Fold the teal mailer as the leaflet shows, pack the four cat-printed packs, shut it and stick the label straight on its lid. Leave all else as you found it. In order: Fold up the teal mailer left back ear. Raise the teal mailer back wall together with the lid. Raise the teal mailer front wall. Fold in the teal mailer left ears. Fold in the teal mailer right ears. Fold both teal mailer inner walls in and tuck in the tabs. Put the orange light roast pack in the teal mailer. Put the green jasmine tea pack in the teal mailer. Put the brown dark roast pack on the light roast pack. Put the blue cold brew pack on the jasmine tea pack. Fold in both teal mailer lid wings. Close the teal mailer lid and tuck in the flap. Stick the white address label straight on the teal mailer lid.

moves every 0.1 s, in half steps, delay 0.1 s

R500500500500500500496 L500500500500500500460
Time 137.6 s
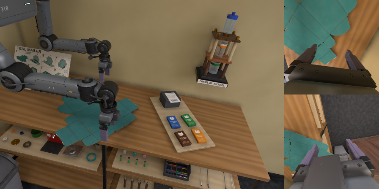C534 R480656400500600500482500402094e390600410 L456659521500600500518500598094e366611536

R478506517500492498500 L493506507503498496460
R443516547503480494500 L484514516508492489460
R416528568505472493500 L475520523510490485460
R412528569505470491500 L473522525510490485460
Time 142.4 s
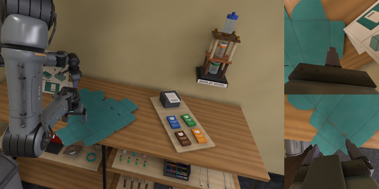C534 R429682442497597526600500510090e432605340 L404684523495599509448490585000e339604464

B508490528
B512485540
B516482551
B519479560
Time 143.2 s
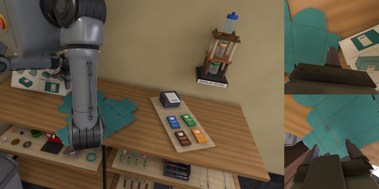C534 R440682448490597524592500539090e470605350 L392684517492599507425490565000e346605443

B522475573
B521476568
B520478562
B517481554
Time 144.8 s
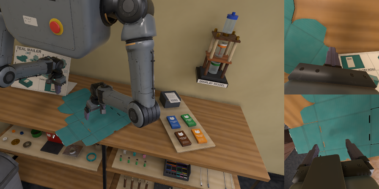C534 R451688458482597518572500570090e514606380 L381687506490599504406490534000e365605421

R506576504 L504554500500496500500
R504556500500498500500 L504548500
R502534500 L502540500
R500518500 L500524500
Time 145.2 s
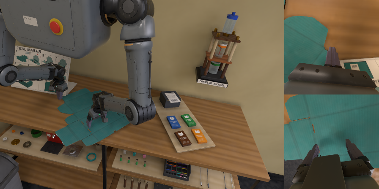C534 R452702459481597518571500571090e511607385 L382699506490599503406490532000e364606425

R498510500
hold
R500502500
hold
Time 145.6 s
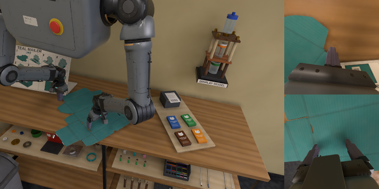C534 R452704459482597518571500571090e510608386 L382701507490599504406490532000e364606426

hold
hold
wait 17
L500500498
hold
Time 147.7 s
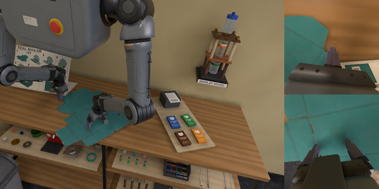C534 R452704459482597518570500571090e510608386 L382701507490599504406490532000e364606426

hold
hold
hold
hold
hold
hold
L500500500
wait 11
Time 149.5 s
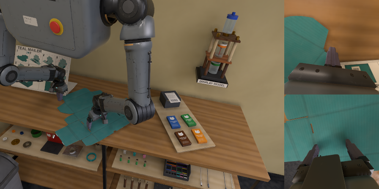C534 R452704459482597518570500571090e510608386 L382701506490599504406490532000e364606426

hold
hold
hold
hold
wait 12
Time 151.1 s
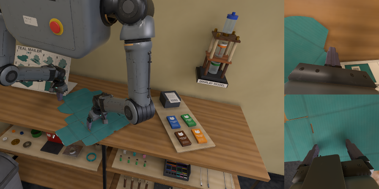C534 R452704459482597518570500571090e510608386 L382701506490599504406490532000e364606426

hold
hold
hold
hold
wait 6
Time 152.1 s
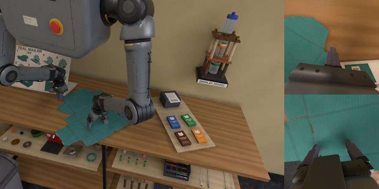C534 R452704459482597518570500571090e510608386 L382701506490599504406490532000e364606426

hold
hold
hold
hold
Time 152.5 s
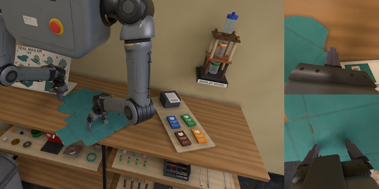C534 R452704459482597518570500571090e510608386 L382701506490599504406490532000e364606426

hold
hold
hold
hold
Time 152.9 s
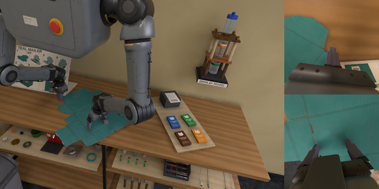C534 R452704459482597518570500571090e510608386 L382701506490599504406490532000e364606426

hold
hold
hold
hold
hold
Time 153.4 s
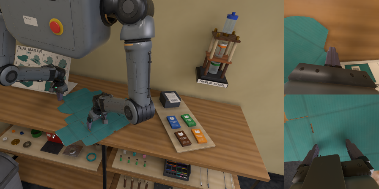C534 R452704459482597518570500571090e510608386 L382701506490599504406490532000e364606426

hold
hold
hold
hold
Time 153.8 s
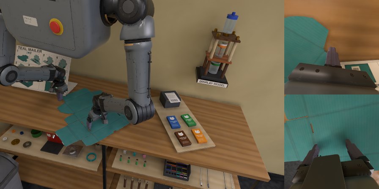C534 R452704459482597518570500571090e510608386 L382701506490599504406490532000e364606426

hold
hold
hold
hold
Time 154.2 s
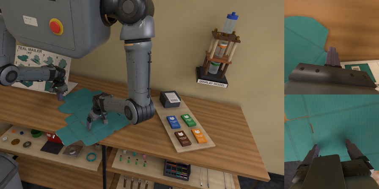C534 R452704459482597518570500571090e510608386 L382701506490599504406490532000e364606426

hold
hold
hold
hold
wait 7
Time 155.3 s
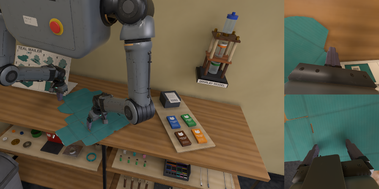C534 R452704459482597518570500571090e510608386 L382701506490599504406490532000e364606426

hold
R500502498 L500502500
R496506494500502500500 L498514500500502500500
R492510490500504500500 L498526500
R492512490 L498524498500502500500
R494512492 L500516498
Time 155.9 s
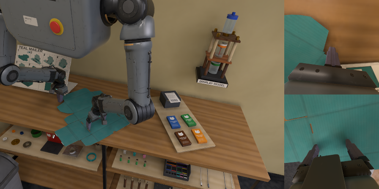C534 R451705459482597519572499570090e510608386 L382704507490599504406490533000e364607428

R496512494
L498502500
hold
hold
hold
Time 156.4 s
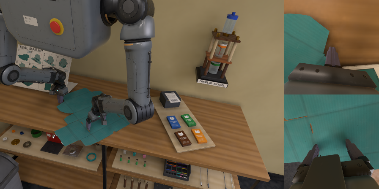C534 R451705459482597519572500570090e509608386 L382706507490599504406490534000e364607429

hold
hold
L498498496
hold
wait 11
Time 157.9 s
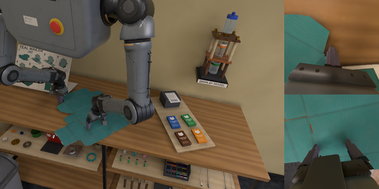C534 R451705459482597519572500570090e509608386 L382705507490599504406490533000e364607428

hold
hold
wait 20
R498514492 L500478502500504502500
R500516492 L502458510502508504500
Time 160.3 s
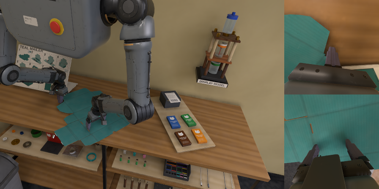C534 R451705459482596519572500570090e509608386 L382705507490599504406489534000e364607428

R500518492 L513468526504518508500
R500520492 L525490541506530512500
L527504551506534514500
L519510548506530514500
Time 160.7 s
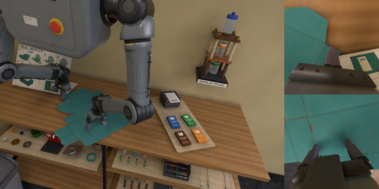C534 R451705459482596519572500570090e509608386 L386700514484598510415481549000e358606433

L505512534504516508500
L493514520
L488510514500502500500
L486504512
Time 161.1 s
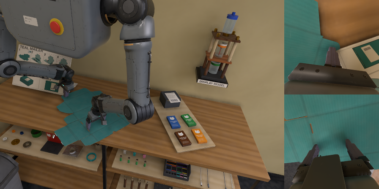C534 R451705459482596519572500570090e509608386 L387702521480597514421476557000e356607444

L484502512
L484500512
L482498516
R500520492 L478498519
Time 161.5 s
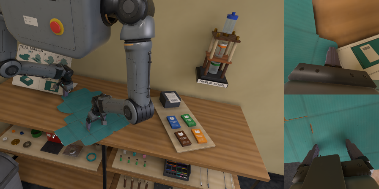C534 R451705459481596519572500570090e509608386 L385703523481597513422477558000e357607445

L477498523
L475496525
L477496523
hold
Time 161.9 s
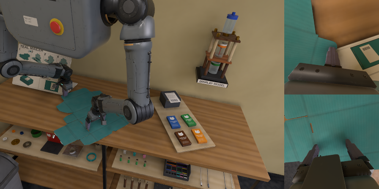C534 R450705459481596520572500570090e509608386 L384703524482598513422478559000e357607445

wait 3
R508522488
R508524486 L480496518
R510526484 L479496521
L477498523
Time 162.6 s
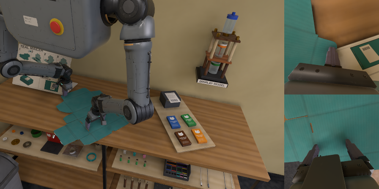C534 R450705460480596520572500570090e509608386 L384703524482598512422478559000e358607445

R512526484 L477496523
L477496523
L477496523
hold
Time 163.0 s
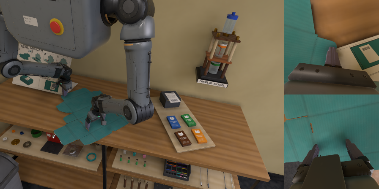C534 R450705460480596521572500570090e509608386 L383703525483598512422479559000e358607446

hold
hold
hold
hold
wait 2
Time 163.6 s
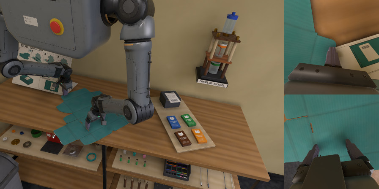C534 R450705460480596521572500570090e509608386 L384703525483598513422479559000e358607446

hold
hold
hold
hold
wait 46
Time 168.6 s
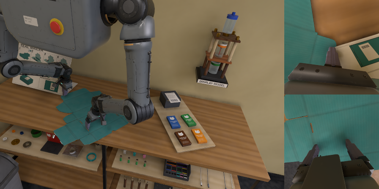C534 R450705460480596521571500570090e509608386 L383703525483598512422479559000e358607446

hold
hold
hold
hold
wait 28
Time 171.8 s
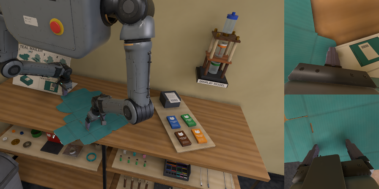C534 R449705460480596521572500570090e509608386 L383703525482598512422479559000e358607446

hold
hold
hold
hold
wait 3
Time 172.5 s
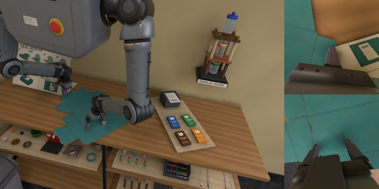C534 R449705460480596521572500569090e509608386 L383703525482598512422478558000e358607446

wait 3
R515530478 L480500518
R517532476 L477500521
R519534472 L475500523
R523534469 L475500525
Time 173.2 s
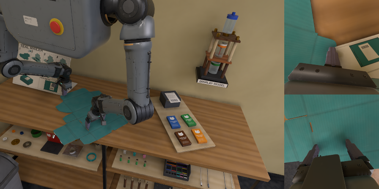C534 R449705460479595522572500569090e509608386 L382703526483598512422479559000e358607446

R525536467 L469502521
R525536467 L465502521
R525536467
hold
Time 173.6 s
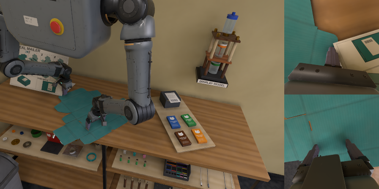C534 R450705459479595522572500570090e510608385 L382703527483598512421479558000e359608447

L476500515
hold
hold
hold
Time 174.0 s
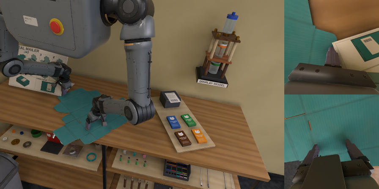C534 R450705459479595522572500570090e510608385 L381703528482597513421477558000e358607447

hold
hold
hold
hold
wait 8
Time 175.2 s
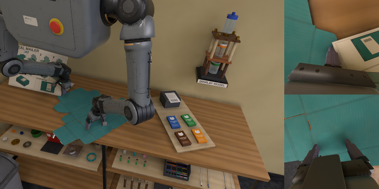C534 R450705459478595522572500569090e510608385 L380703528481597514422477557000e357607447

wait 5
L482500512
L480500516
L476500519
L475500521
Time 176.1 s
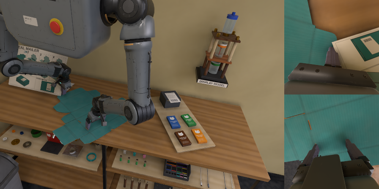C534 R450705459478595522572500569090e510608385 L380703528481597514422477558000e357607447

L473500523
L471500525
hold
hold
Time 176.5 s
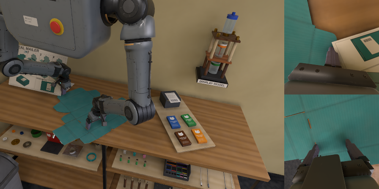C534 R450705459479595522572500570090e510608385 L380703529481597514422477558000e357607448

hold
L473500521
hold
hold
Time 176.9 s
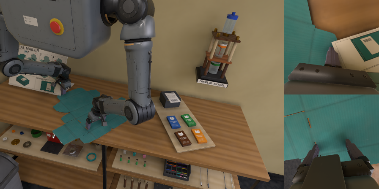C534 R450705459479595522572500570090e510608385 L379703529481597514421477557000e357607448

hold
hold
hold
hold
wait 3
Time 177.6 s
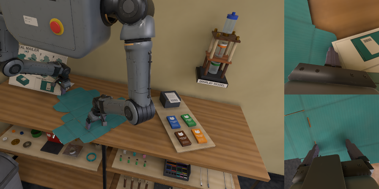C534 R450705459479595522572500570090e510608385 L379703530481597514421477557000e357607448

hold
hold
hold
hold
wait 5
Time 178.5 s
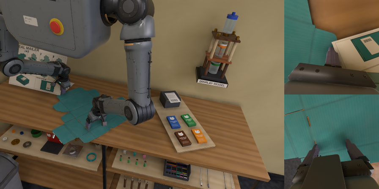C534 R450705459479595522572500569090e510608385 L378703530481597514421476557000e357607448

hold
hold
hold
hold
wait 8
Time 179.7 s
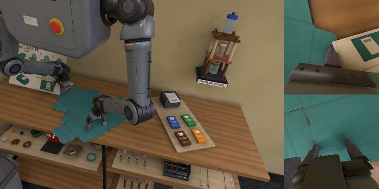C534 R450705459479595522572500569090e510608385 L378703530481597514422476557000e357607448

R512522482 L502504494
R504508492492498492500 L523500479
R488492502494494494500 L555482469
R472480513498490498500 L575466468498504500500
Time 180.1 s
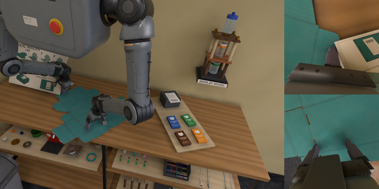C534 R451705459482596519571500570090e510608385 L381702528480597515422475557000e357607448

R470492519 L554472483490518510500
R478514519 L520488494483534522540
R490520510 L508496500479544527540
R500518500 L506500498477546527540
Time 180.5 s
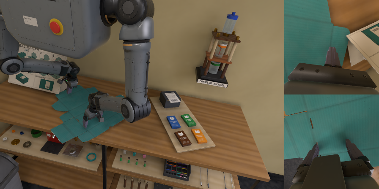C534 R445704462481597518569500573090e507609389 L391697525472595510436473572000e356607452

R512514490 L506502496477544527540
R523510479 L506500496477544527540
R535510471 L506500496477546527540
R541510467498500498500 L508502496477546525540
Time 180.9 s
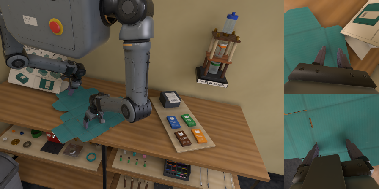C534 R447705461480596519568500573090e508609389 L392696524455589507471479593045e358606464

R541512467 L506502494477544527540
R539512469 L506500496477544527528
R535512473 L508500496477546527500
R527510477 L508502494477546527500
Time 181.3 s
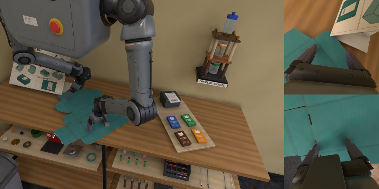C534 R454705456480596519568500573090e513607384 L393696524441580510508494599094e363605473

L506502494477544527500
L506500496479540525500
L504500498486526514500
R506510496
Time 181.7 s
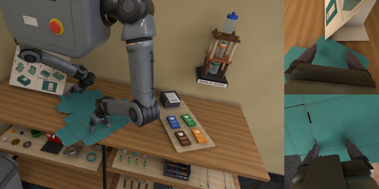C534 R456705454481596518568500573090e515606382 L394696523431570518539515591094e369604479

hold
hold
hold
hold
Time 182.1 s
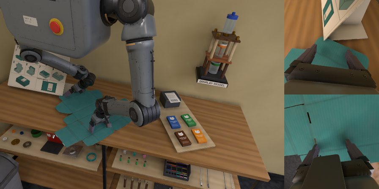C534 R457705453481597518568500573090e515606382 L394696523431570518540516590094e369603480

L500502500
L502502500
hold
hold
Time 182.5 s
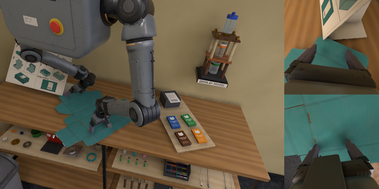C534 R457705453481597518568500573090e515606382 L395697523431570519540515590094e370603480

hold
hold
hold
hold
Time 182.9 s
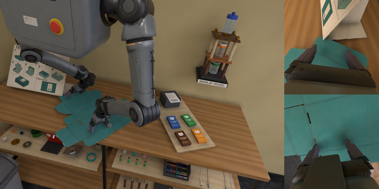C534 R457705453481597518568500573090e515606382 L395697523431570518540515591094e370604480

hold
R500510500
hold
hold
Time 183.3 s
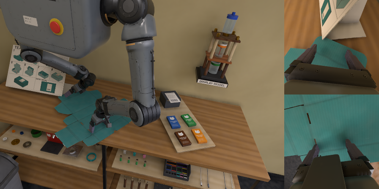C534 R457705453481597517568500573090e515606382 L395697523431570518540515590094e370604480

hold
hold
hold
R498500500500500500500
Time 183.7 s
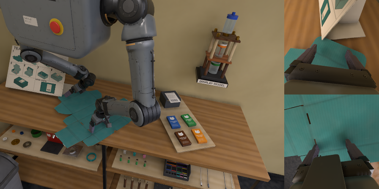C534 R457705453482597518568499573090e515606382 L395697523431570518540515590094e370604480

R498500500500500500500
hold
hold
hold
